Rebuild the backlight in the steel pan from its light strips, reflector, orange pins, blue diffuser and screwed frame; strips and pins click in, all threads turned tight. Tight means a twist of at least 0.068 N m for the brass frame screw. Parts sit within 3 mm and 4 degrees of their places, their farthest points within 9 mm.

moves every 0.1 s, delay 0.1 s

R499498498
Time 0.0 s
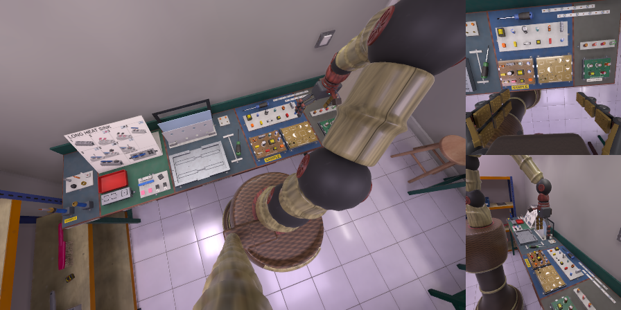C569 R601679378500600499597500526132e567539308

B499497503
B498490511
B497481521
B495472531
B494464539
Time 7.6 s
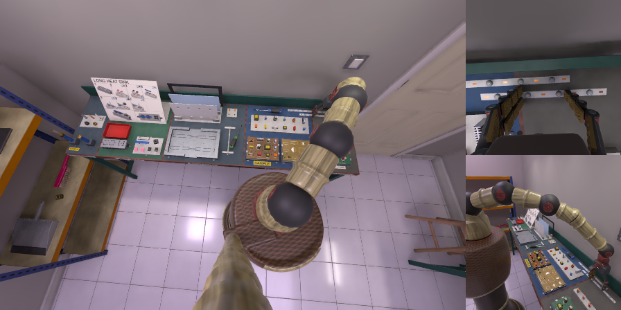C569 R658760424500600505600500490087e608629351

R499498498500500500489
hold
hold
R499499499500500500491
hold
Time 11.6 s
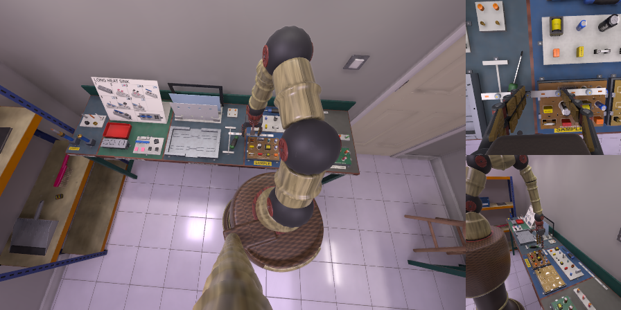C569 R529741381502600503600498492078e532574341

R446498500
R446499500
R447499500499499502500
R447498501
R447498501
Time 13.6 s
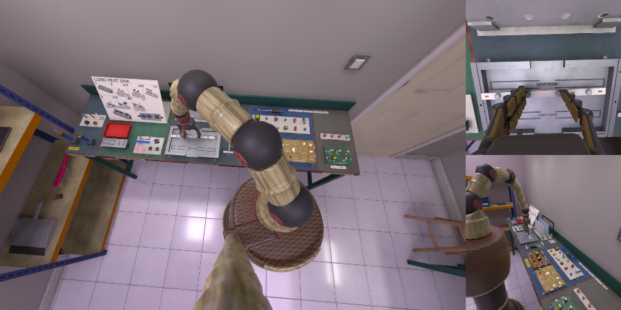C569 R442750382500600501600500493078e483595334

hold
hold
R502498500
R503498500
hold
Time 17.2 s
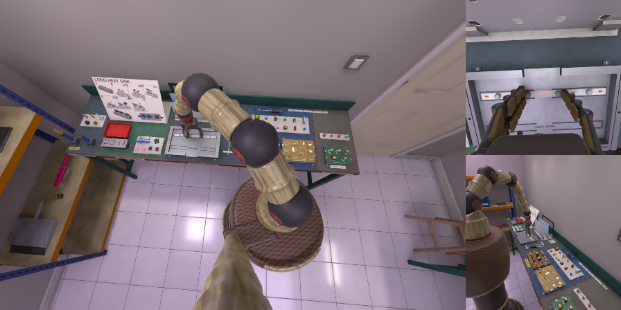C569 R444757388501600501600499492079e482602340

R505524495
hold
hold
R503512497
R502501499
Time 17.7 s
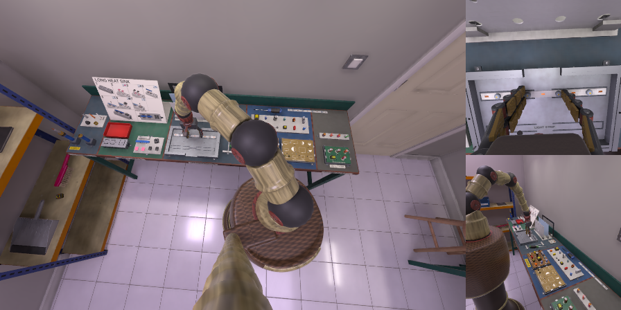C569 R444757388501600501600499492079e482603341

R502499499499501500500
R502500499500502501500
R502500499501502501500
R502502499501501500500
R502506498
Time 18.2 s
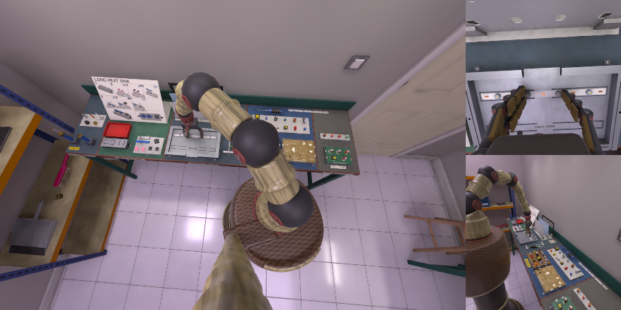C569 R445757386500600500600500491079e484601339

R503512497
R504519496
R505524495
R505525495
hold
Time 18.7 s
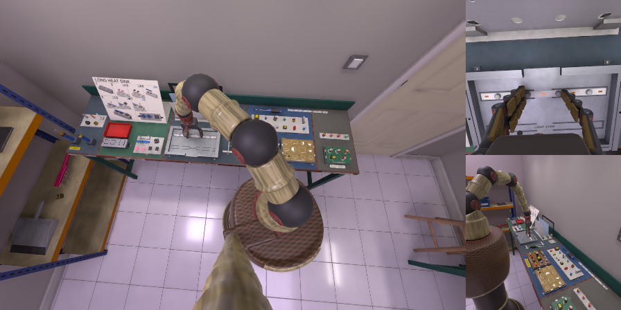C569 R443757389500600500600500491079e481604342

hold
R503512497500501500510
R502501499500501500509
R502498499
R502496499
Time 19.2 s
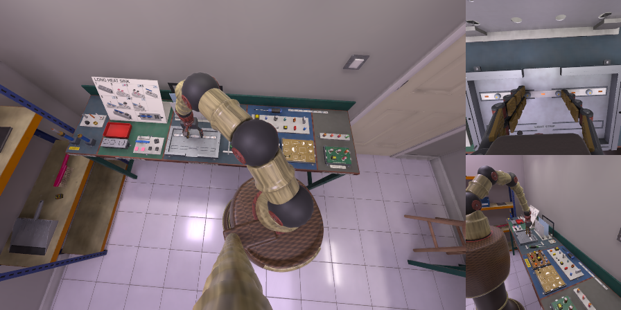C569 R445757386500600500600500491079e484601339

R501486499
R504473498
R514462499
R527462498
R541475499
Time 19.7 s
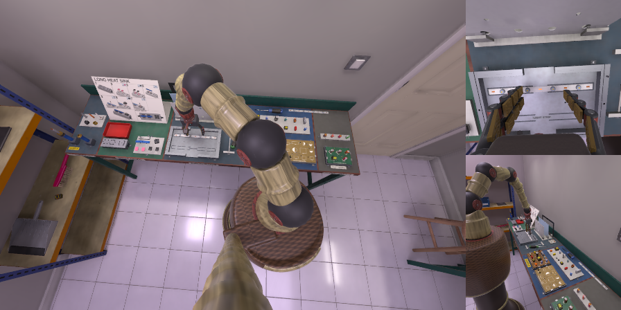C569 R451743386500600501600500490088e490588336

R552490500
R557499500
R556499501
R556499499
R556498499
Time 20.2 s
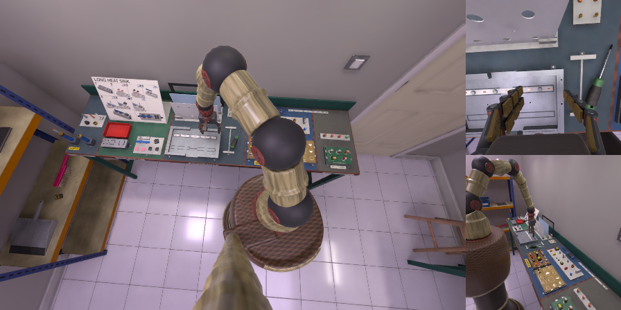C569 R479741385499600500600501490088e505580338

R556498499
R556498499
R556499499
R556499500
R556498500
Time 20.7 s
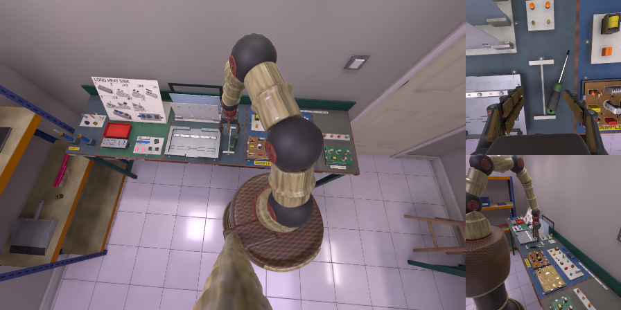C569 R508741385499600500600501490088e522576342

R556498499
R556498499
R555499500
R556499500
R556498500
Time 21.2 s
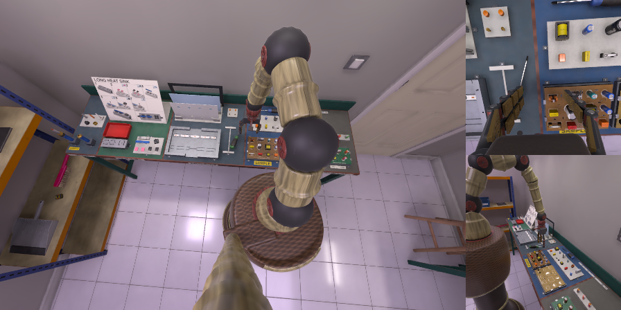C569 R538741385499600500600501490088e541575344

R556498500
R555498499
R555499499
R555499500
R555498500
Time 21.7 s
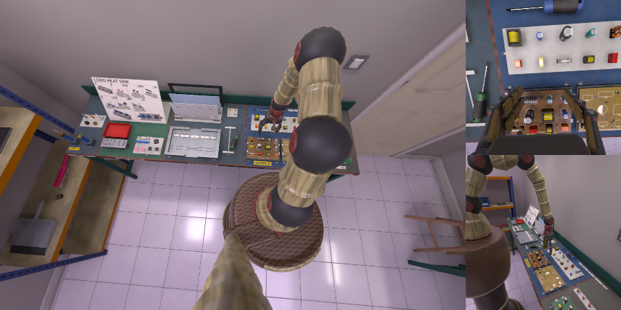C569 R567741384499600500600501490088e560575343

R555498500
R555498500
R555498500
R555498500
R554498502
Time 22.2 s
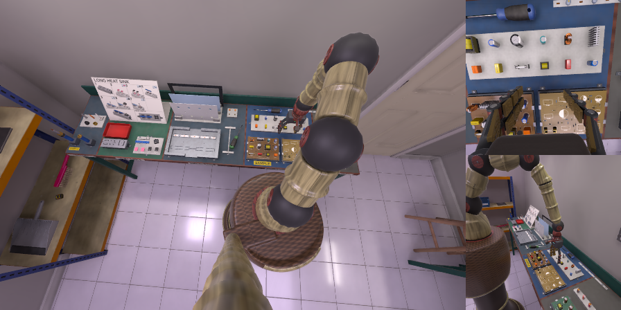C569 R597741384499600500600501490088e579577340

R551498511
R547497523501500498500
R538498535
R530498544502500499500
R525498548502500499500
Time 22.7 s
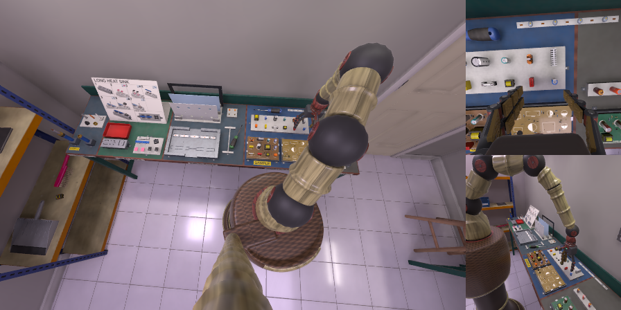C569 R620741398499600501600501490088e590586343

R525498548502500499500
R525498547502500499500
R525498547503500499500
R524501545
R522507542502500499500
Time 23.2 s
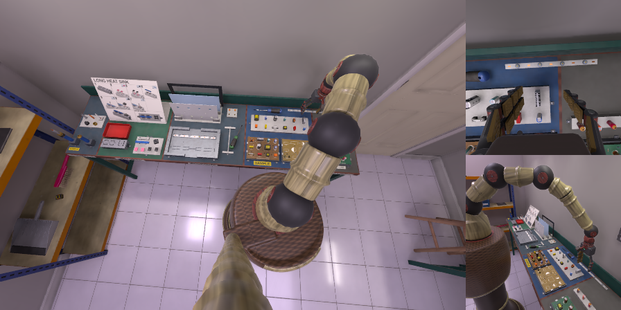C569 R634741424500600504600500490088e595602352

R516516531502500499500
R510523519
R504524509
R501520502
R499510499
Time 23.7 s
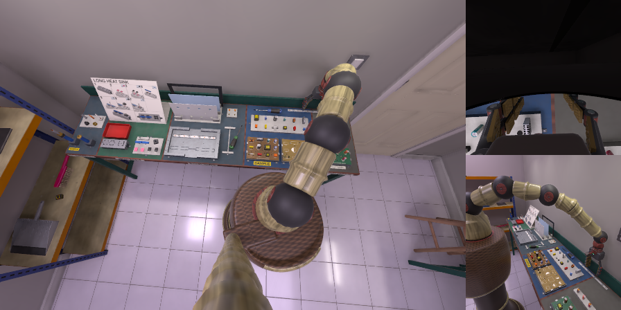C569 R640753433501600505600500490088e597620356

R499502498
R499497499501500500500
hold
R499500499
R499505499
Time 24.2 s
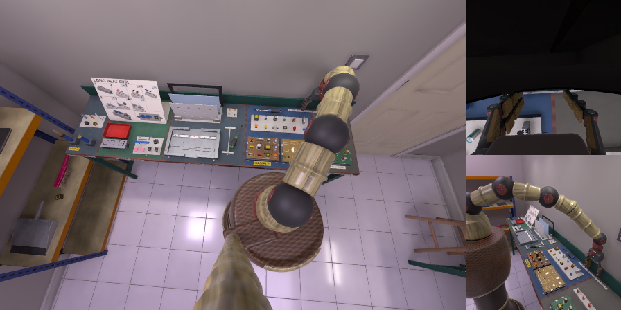C569 R640754434501600505600500490088e597621356

R499511500
R499513500
R498511499
R499505498501499500500
hold
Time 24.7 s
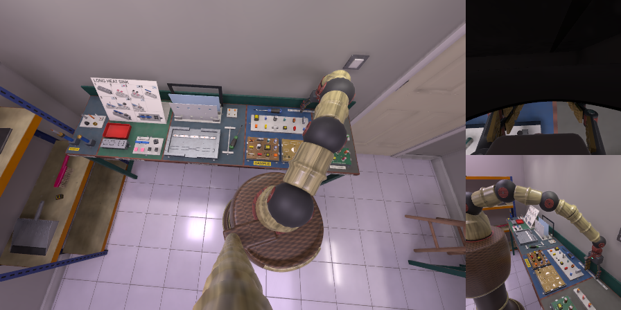C569 R639760434500600506600500491088e597627356

R499498498
R499498498500500500490
R499498499500500500490
R499498499500500500486
hold
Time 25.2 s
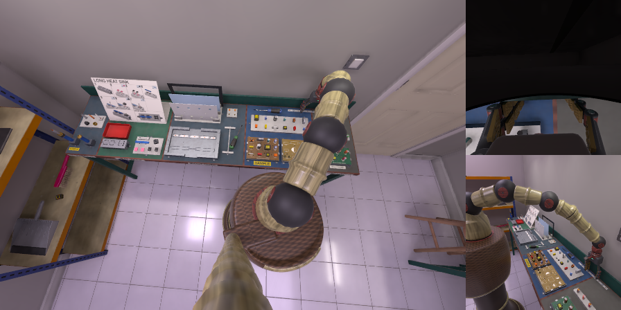C569 R639760434500600506600500491088e598627357

hold
hold
hold
hold
hold
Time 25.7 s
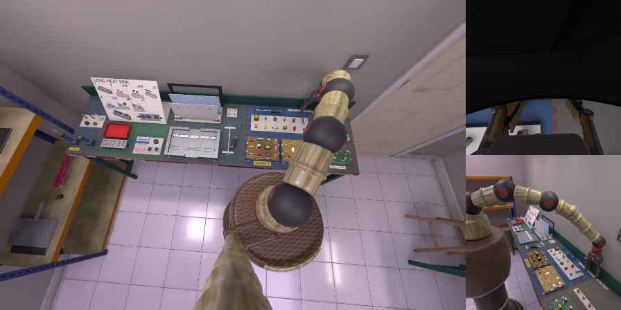C569 R640760434501600506600500491079e598627357

R499500498500500500492
R499498498
R499488498
R499475498500500500504
R497460495
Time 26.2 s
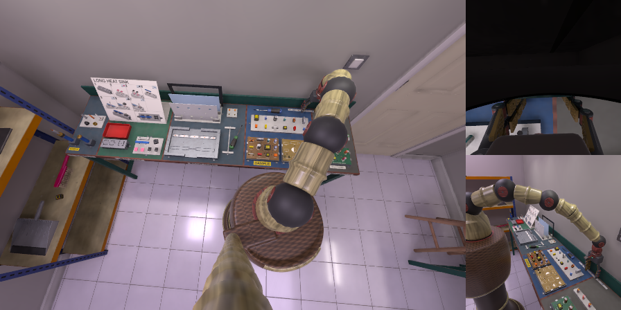C569 R639755434501600506600500491078e597622356

R493455487
R486465473
R478481459
R475494452
R475496453
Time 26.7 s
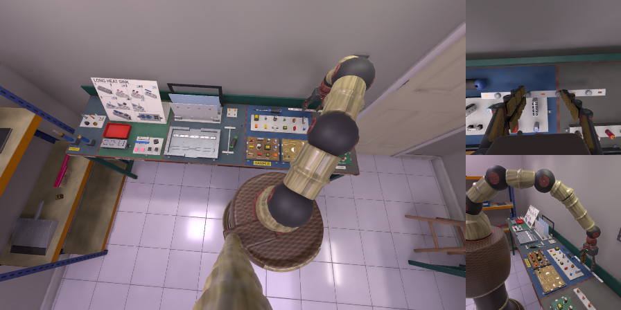C569 R631742419501600506600499491078e594598349

R474499452
R474498452
R474498452
R474498453
R470499456
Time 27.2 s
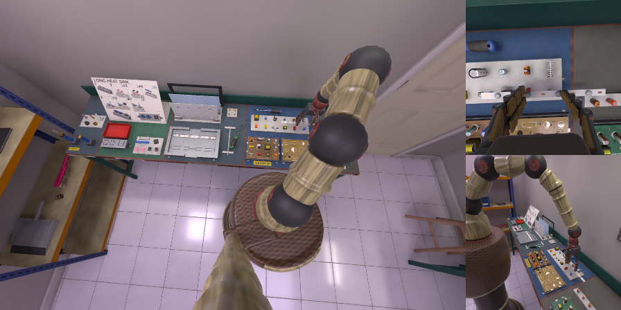C569 R617742394501600506600500491078e589583341

R464498462
R456498473
R450498484
R447499490
R447499492
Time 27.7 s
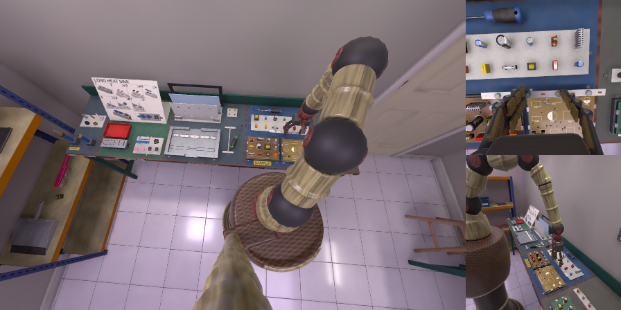C569 R593742382501600506600499491078e576576339

R447499491499500501500
R447498492
R447498492
R447498492
R447498492499499501500
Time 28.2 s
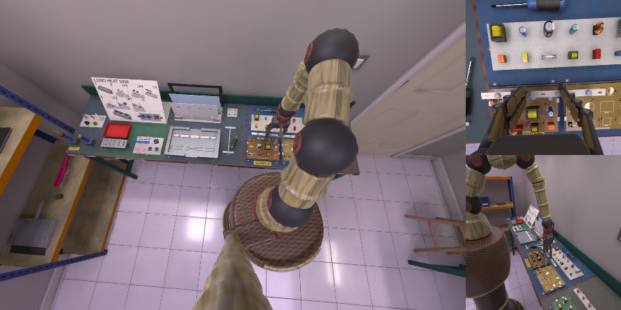C569 R565742378501600505600499491078e558573341

R447498493
R447498493
R447498493
R446499493
R446499493499500501500
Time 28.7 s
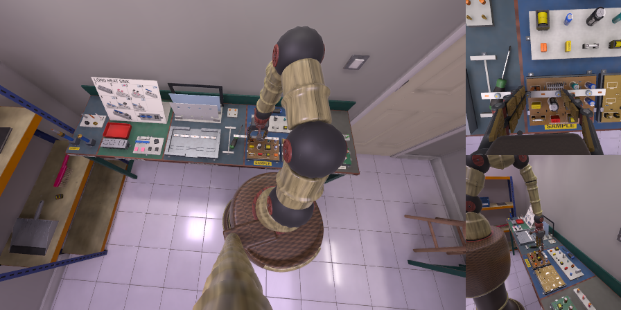C569 R537741375501600504600499492078e539572340

R447499492
R448498493
R448499492
R447499493
R447499493499500501500
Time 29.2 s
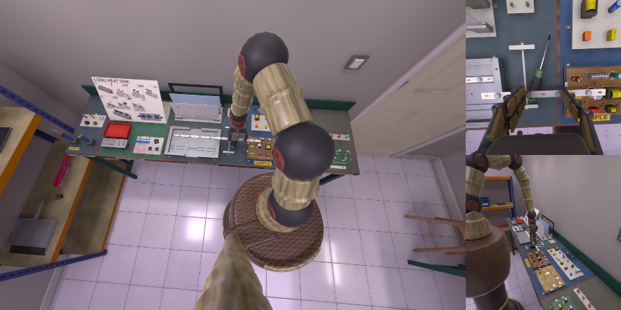C569 R509742372502600503600499492078e519574336

R448498493
R448498493499499502500
R448498494
R448498494
R448498493499500501500
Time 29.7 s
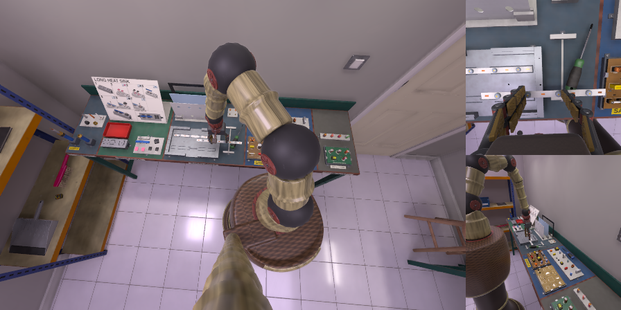C569 R480742368501600502600499493078e503576331

R447498494
R447498494
R448498493
R450499493
R459507494499500501500
